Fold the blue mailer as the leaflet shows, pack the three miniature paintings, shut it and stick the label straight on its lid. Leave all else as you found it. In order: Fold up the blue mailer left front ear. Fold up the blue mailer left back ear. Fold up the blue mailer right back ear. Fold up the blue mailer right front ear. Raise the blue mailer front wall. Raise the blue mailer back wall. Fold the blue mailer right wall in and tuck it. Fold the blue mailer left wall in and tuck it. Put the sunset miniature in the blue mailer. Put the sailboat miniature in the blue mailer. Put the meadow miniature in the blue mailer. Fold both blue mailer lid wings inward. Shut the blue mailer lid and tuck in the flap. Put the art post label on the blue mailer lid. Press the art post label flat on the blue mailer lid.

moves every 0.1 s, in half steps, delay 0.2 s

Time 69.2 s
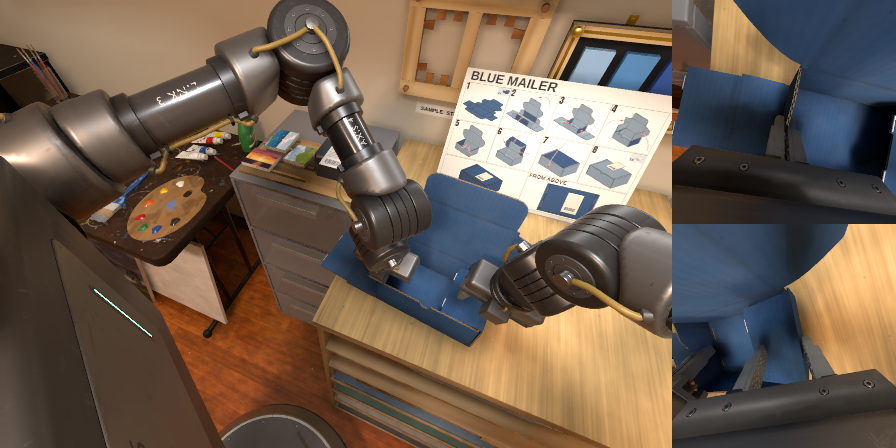C549 R559634317501595530584515447049e578539244 L524644342522591535585500447002e487539358

R504542498
R506546496496500494484
R508540495
R504532496500500502490
R508518495500500502490
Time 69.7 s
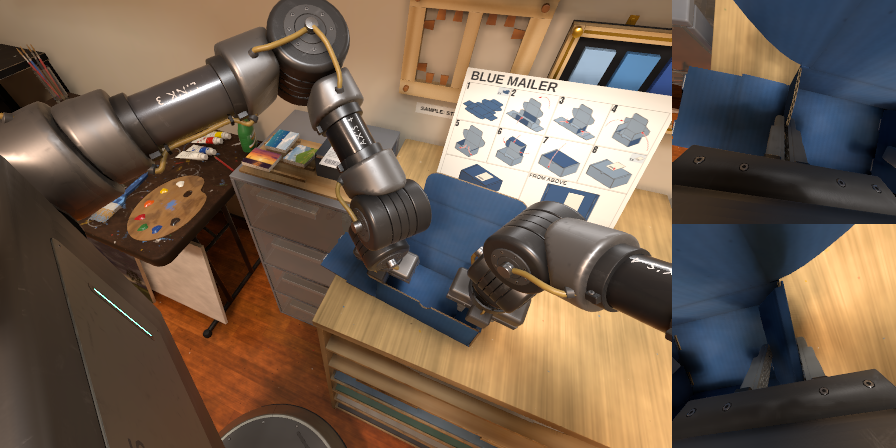C549 R560643316515596522585499447035e572542255 L524644342522591535585500447002e487539358

R510510495500500500490
R514508493498500500490
R515506491498500498490
R514506493498500498490
R510506495496500496490
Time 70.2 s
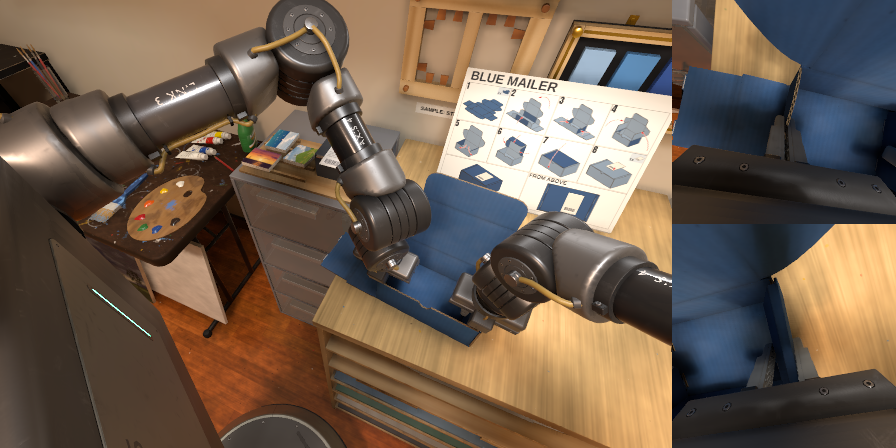C549 R561644316512596523585502447026e574544253 L524644342522591535585500447002e487539358

R508506497496500496490
R506506496496500494490
R506506496496500496490
R506506496496500496490
R504506496498500496490
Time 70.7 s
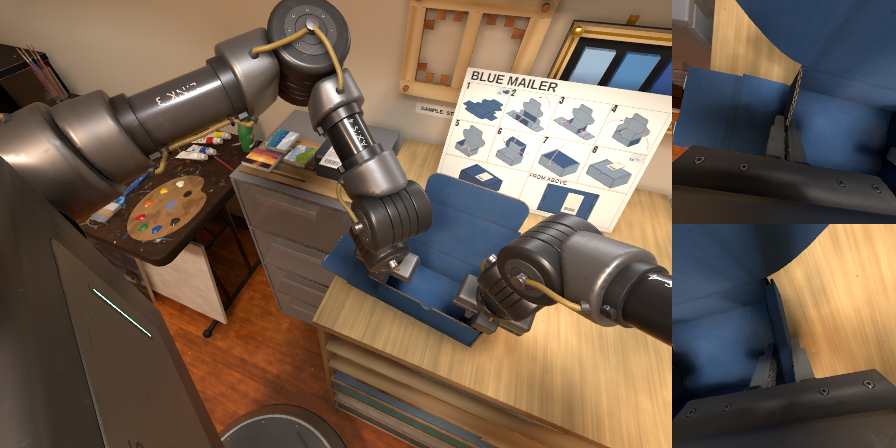C549 R562644315512596523585502447020e574544252 L524644342522591535585500447002e488539357

R504506498498500496491
R504506498496500496492
R502506498496500496492
R502506500498500498493
R500506502498500500495
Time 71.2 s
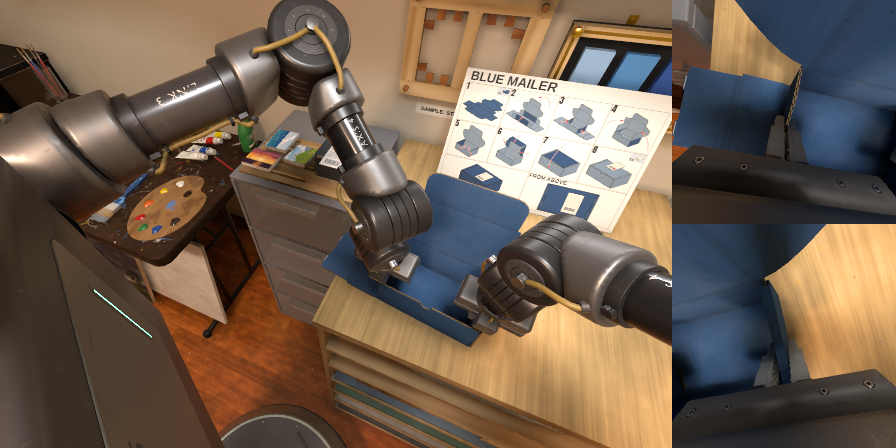C549 R562644315513596523585501447012e574544252 L524644342522591535585500447002e487539357

R498506502498500500495
R498506502
R498504502
R498502502
R498500502
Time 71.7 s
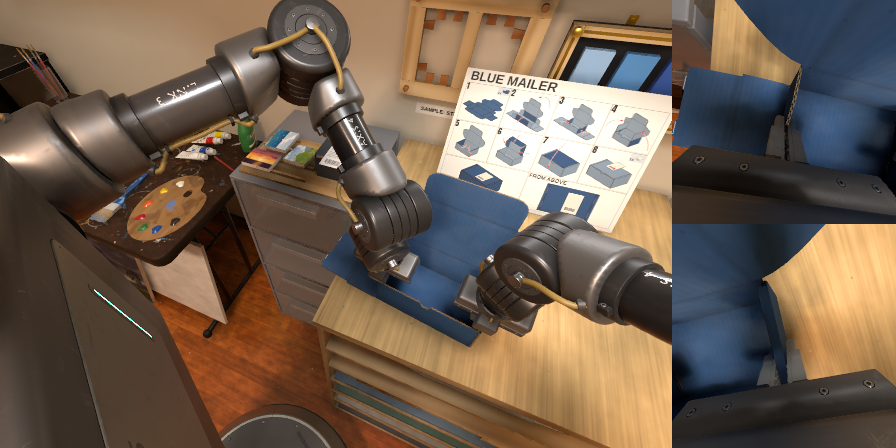C549 R563644314514596522585500447009e574544253 L524644342522591535585500447002e487539358

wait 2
R498510502
R498520502
R498528502
R498534502
R500534500
hold
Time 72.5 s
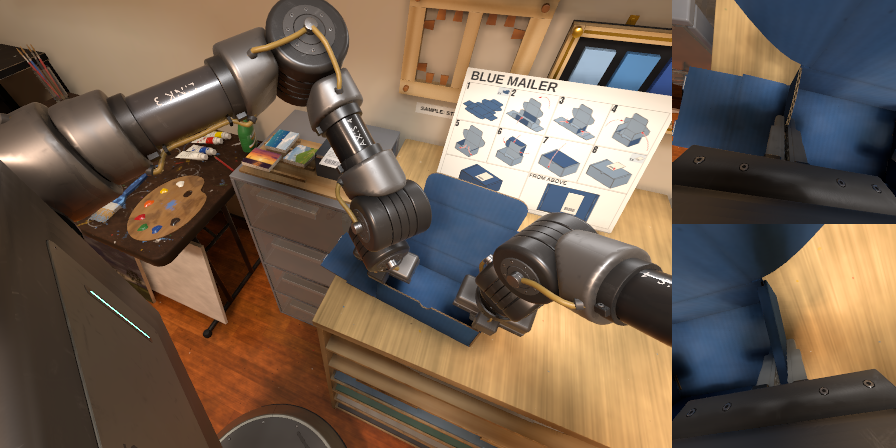C549 R563645315514596522585499447010e574544253 L524644342522591535585500447002e487540358

R500530500
hold
R500528500500500502500
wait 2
R500518500 L502500502500500502533
R498510500 L502498502
R498508500e498498504 L502494502
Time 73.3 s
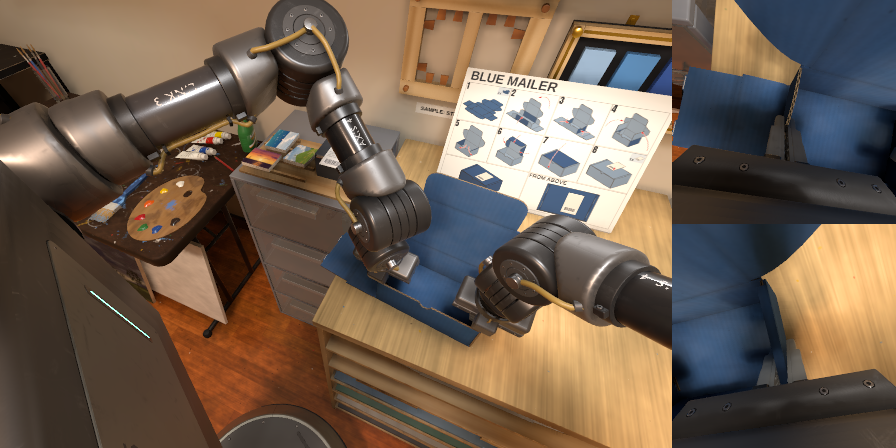C549 R563645315515596522585500447009e574545253 L524644342522591535585500447002e487540358

L500486498498500500540
L487454487498500502527
L469422478496500502518
L448412491492500501500
L431428516488500501500e435432552
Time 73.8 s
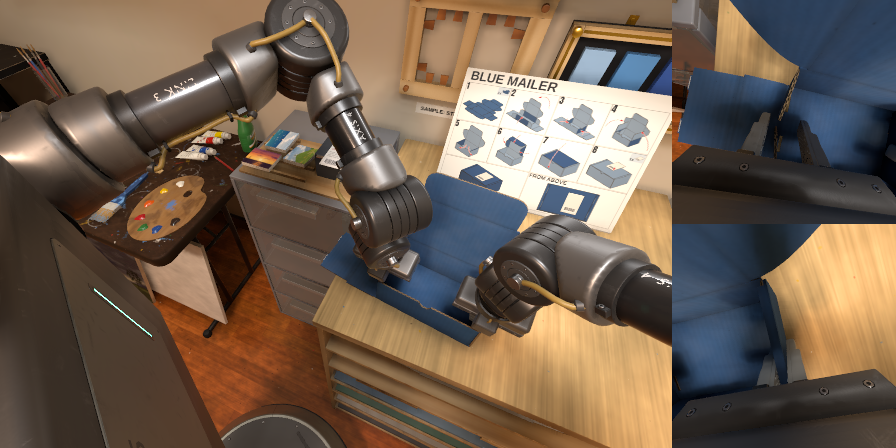C549 R563645315514596523585500447009e574544253 L523640341521592534585500447045e487536358

L417454547486500501500e409452580
L412478566484500499500e388478597
R500508500502500504500 L407490576484500499500
R500506500504500506500 L409496576486500499500
R502506500505500510500 L409512570490500503500
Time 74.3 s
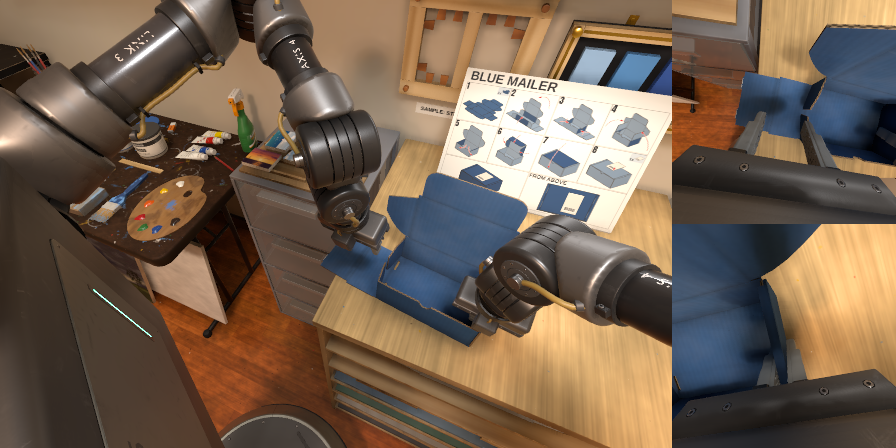C549 R562645315514596522585500447009e574544253 L506624347521594526585495447050e469522372

R502506500507500510500 L416534563495500508500
R502506500507500512500 L433564546501500510500
R502506498505500510500 L456582531503500508500e478582527
L481582513e497586518
L500568502500500498500e497570512
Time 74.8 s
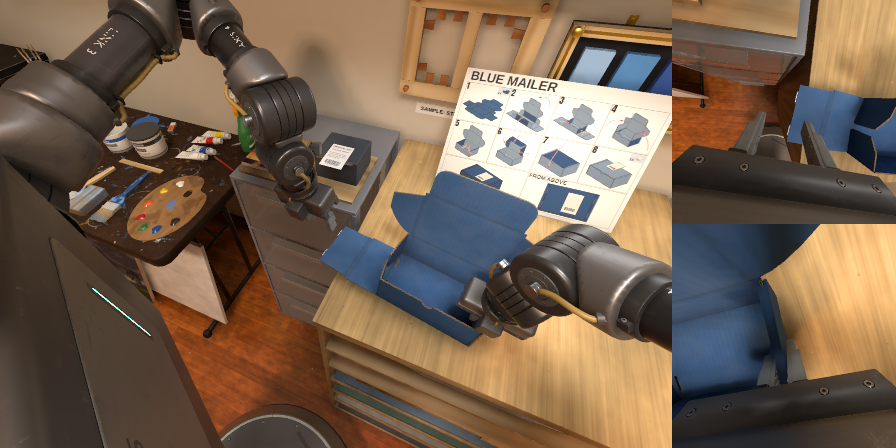C549 R563645315508596526585508447009e577545248 L485630363518596519585494447050e442529390

L512542493497500492500
L519514489493500488500
L521488489489500483500
L519472489487500479500
L525462486485500477500
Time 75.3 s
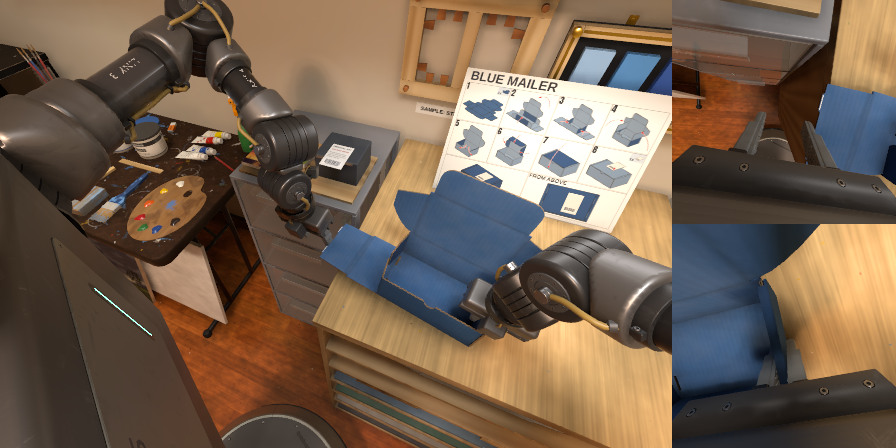C549 R563645315505596528584511448009e577546246 L484643363521596518585491447050e440544394

L533460480486500475500
L548462471486500475500
L556468466485500477500
L563480462485502479500
L565494460487502481500e520522499
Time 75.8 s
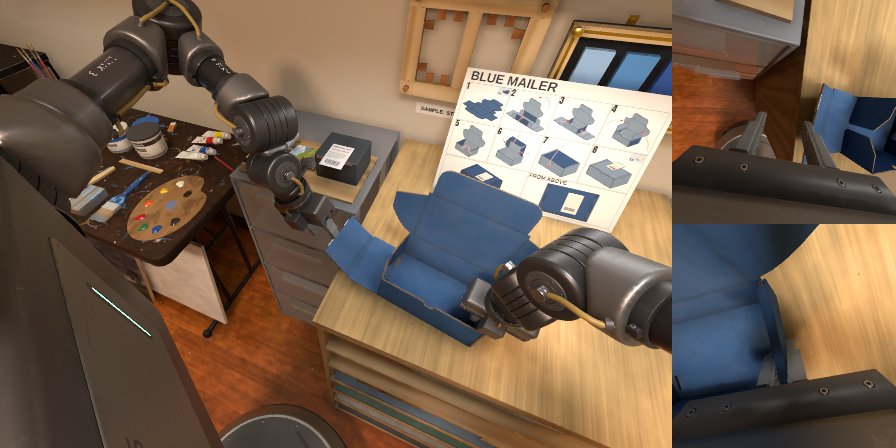C549 R563645314507596527585509447009e577545247 L490635360539592507581470450049e427544397

L563508460489500481500e526530496
R496506504 L563522462489500481500
L550538469491500483500
L535546480491500487500
L525538486495500492500
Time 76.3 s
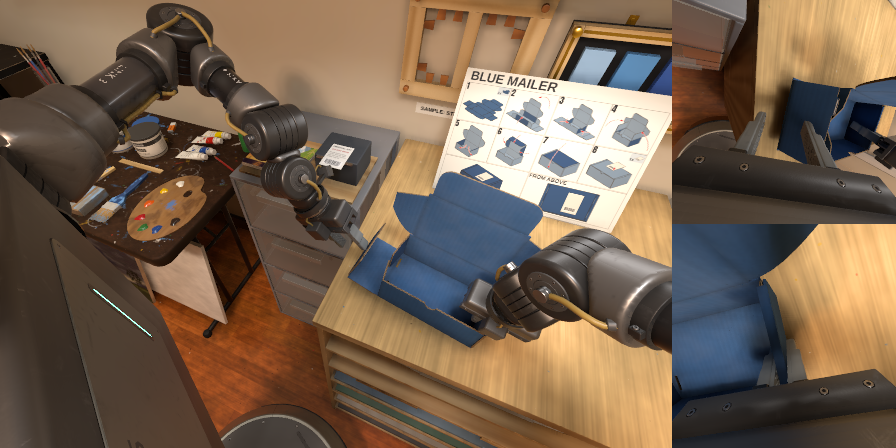C549 R563645314506596527585509448010e577545247 L505634350553585498575452454050e431550396

L521520487496500494500
L519492489497500492500
L515472491493500488500
R496506504500500502500 L510460493491500487500
R496506504498500498500 L510460493493502490500
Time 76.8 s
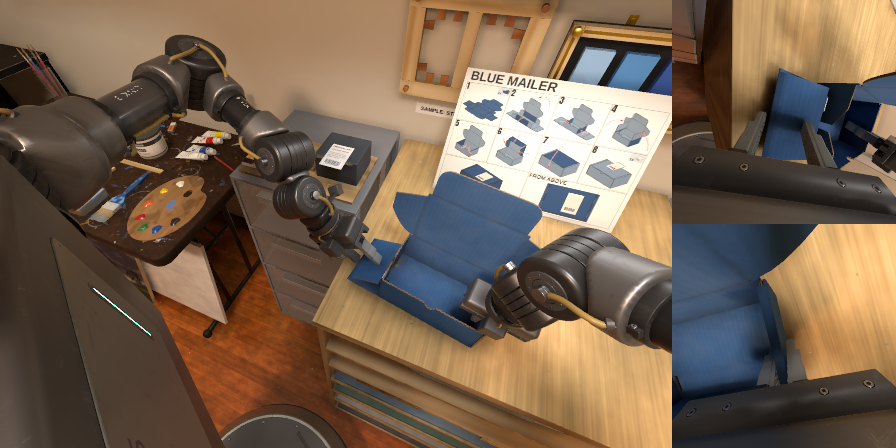C549 R563645314506596527585509447009e577545247 L512640346560580494570444456050e431561396

L517462489498502498500
L523466485503500508500e559448490
R498506502500502500500 L529472482509500517500e591434480
R500506500498502498500 L533482482513500521500e604432467
R500506502498500496500 L533492482517500523500e611438455
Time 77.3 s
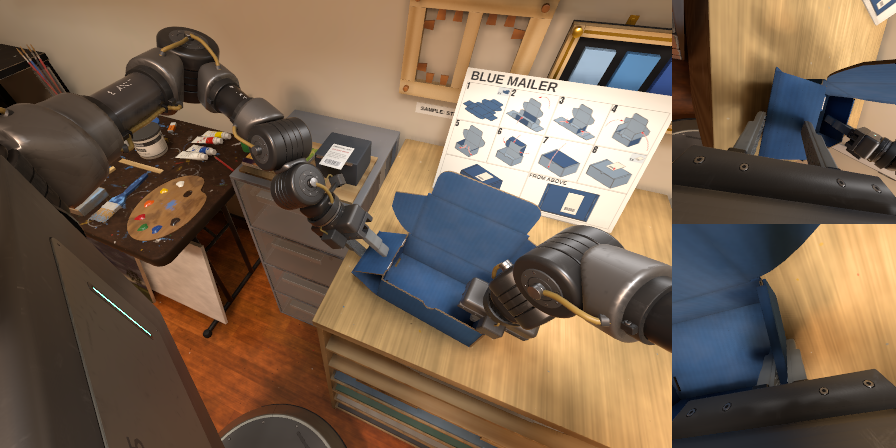C549 R563645314507596526585508447009e577545248 L515631344563577491568440458051e432556396

R498506502496500494500 L531502482518500527500e616442443
R498506502496500494500 L529510484518500529500e612450435
R498506502496500496500 L529516484516500527500e600464434
R500506502498500498500 L519510491513500517500
hold
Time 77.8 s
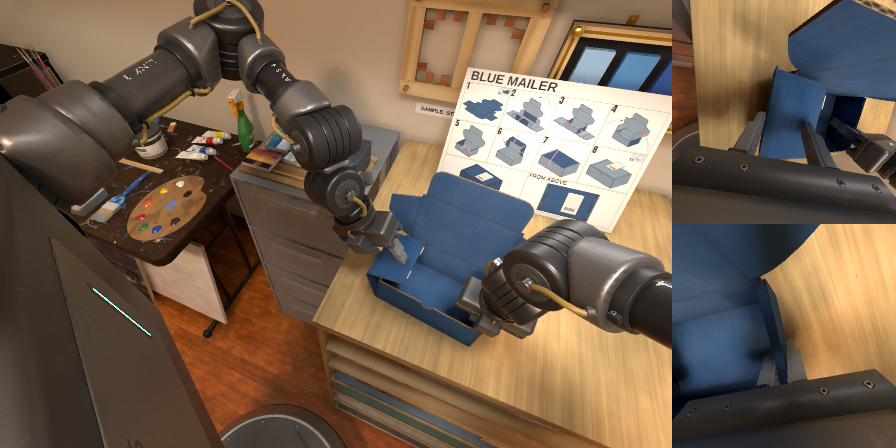C549 R563645315512596524585503447009e575544251 L522630339546589501578461451050e459541385

L500502502502498502500
hold
hold
hold
hold
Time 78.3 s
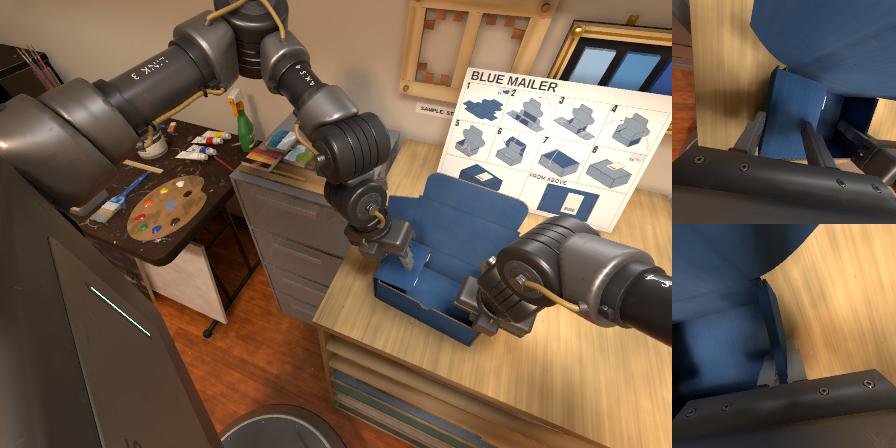C549 R563645315513597523585501447009e574544252 L524631338539592507581469450050e467539379

hold
L504502502
hold
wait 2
R498506500500500500500 L506510498505500510500
R498506500498500498500 L510518495513500521500
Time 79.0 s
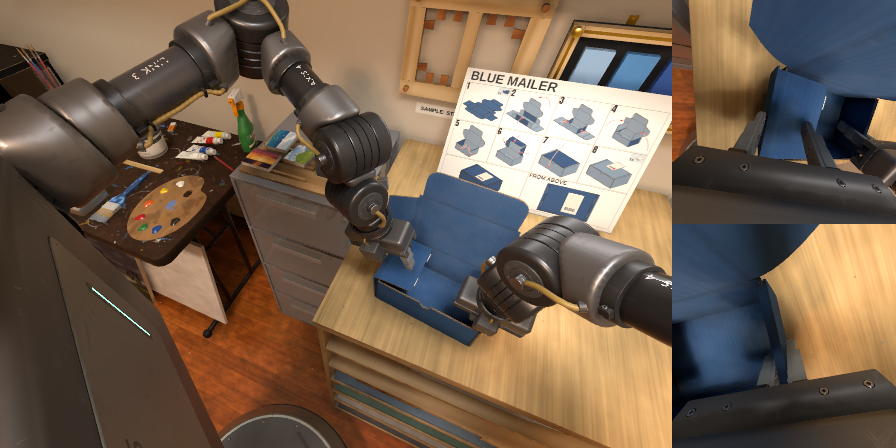C549 R563645315513597523585501447009e574544252 L525631338539592507581470450050e467539379

L510524495516500527500
L506526496518500527497
L502530500516500525500
L498534502515500523493
L498542502509500515500
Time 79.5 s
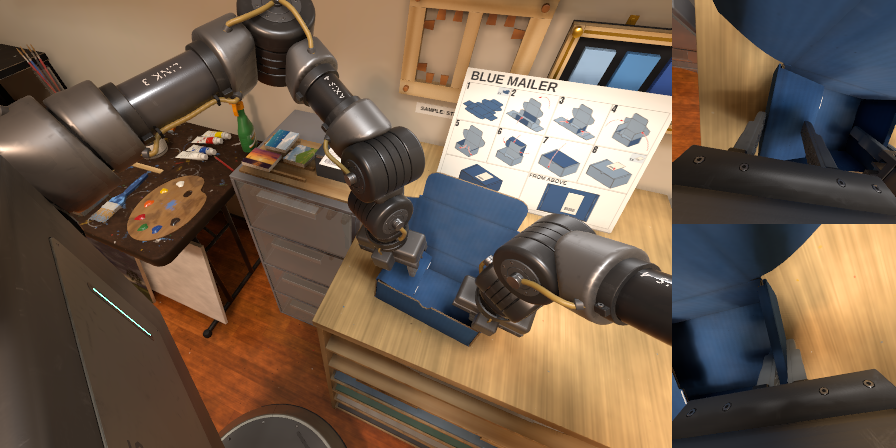C549 R563645315514597522585500447009e573544253 L526635338524596516584488448050e478538369

L498552502504500506490
L496546504500500500489
L496532504498500498464
L492518507
L492510507
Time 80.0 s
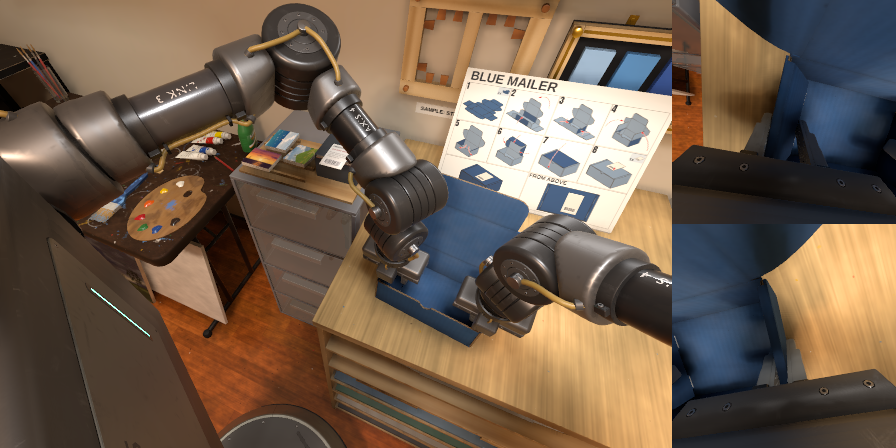C549 R563645314514597522585499447009e574544253 L525644338513597523585501447034e485543362

L489508509
L487506509
R498506502
hold
hold
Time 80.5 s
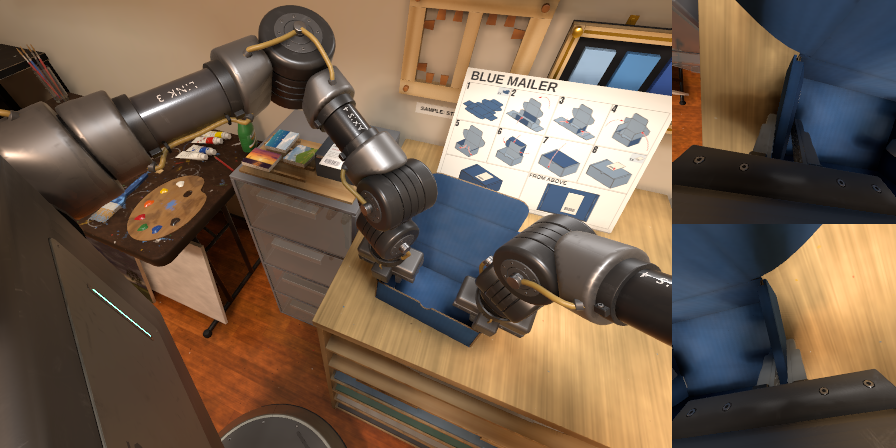C549 R563645314514597522585499447009e573544253 L524644339516596521585498447021e482544365

hold
hold
hold
L500514502
L500520502
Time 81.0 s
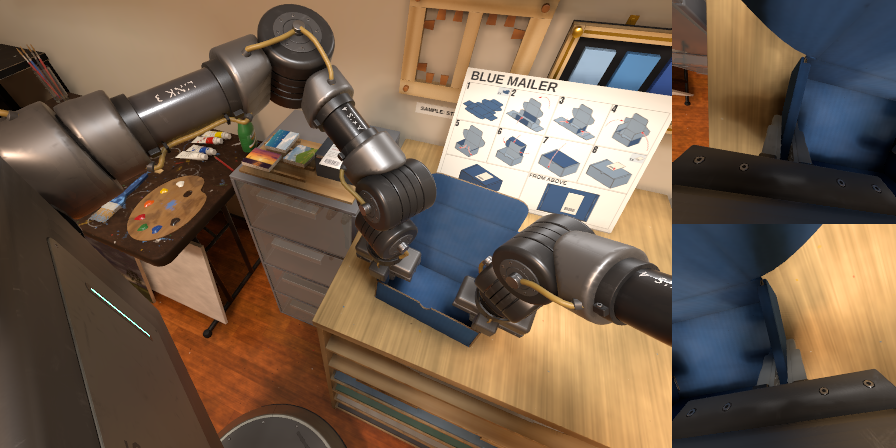C549 R563645314514597522585499447009e573544253 L522644340514596522585500447009e483544365

L500528502
L500534502
hold
L500530502
hold
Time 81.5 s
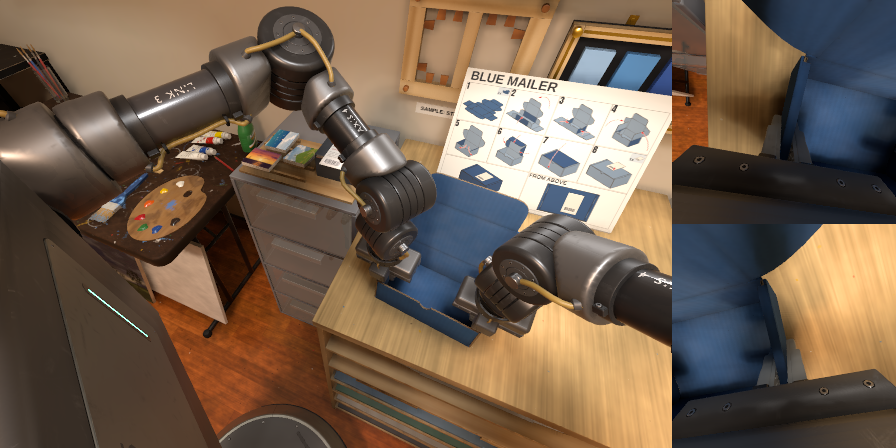C549 R563645314515597522585499447009e573544253 L522645340514596522585500447010e483544364

hold
hold
R500506502500500502517 L500516502500500500517e504502494
R500504502 L500506502e502494496
R500500502 L504494502
R500490502500500500517 L502476500
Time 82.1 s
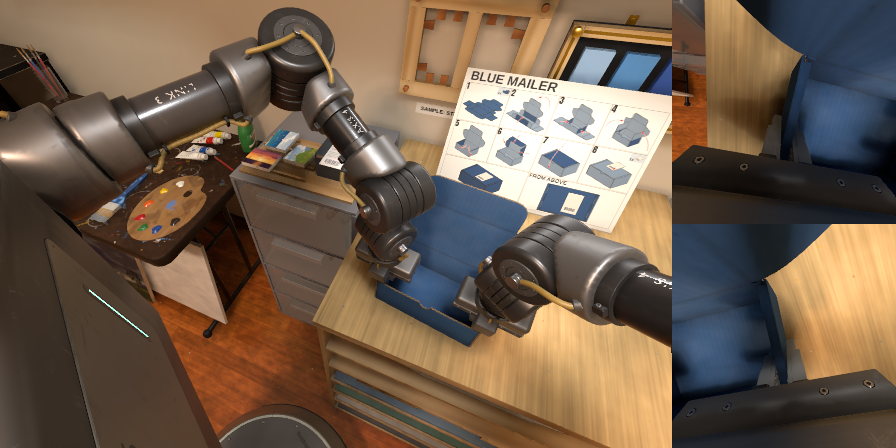C549 R563645314515596522585499447009e573544253 L522646340514597522585500447014e483545364

R498446496 L496446498
R499406486 L490410497500500500504
R510390469 L477390509
R521400451500500500503e514420439 L461396522500500500509
R532424440 L443416540e436414532
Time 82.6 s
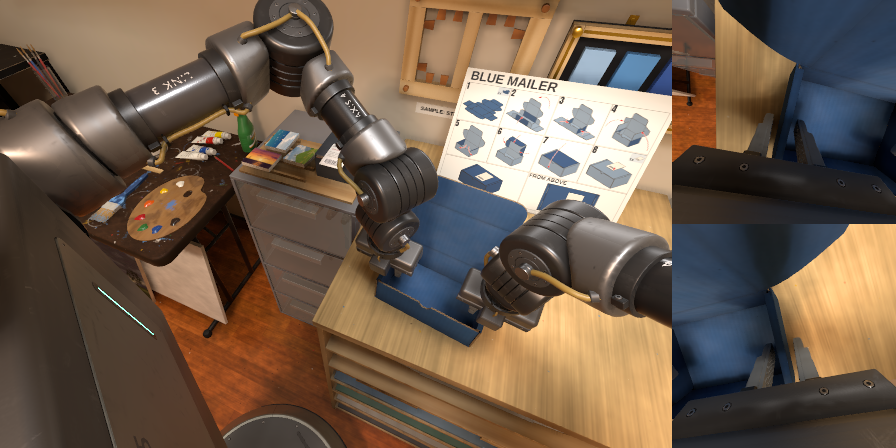C549 R563636314514596522585500447027e574537251 L522637340514596523585500447030e482537365

R534444438 L430434558502500500509e424416535
R530464446 L423452569e413438545
R523474461 L421464575502500500509
R513486479 L423476583502500498500
L424486589502500498509
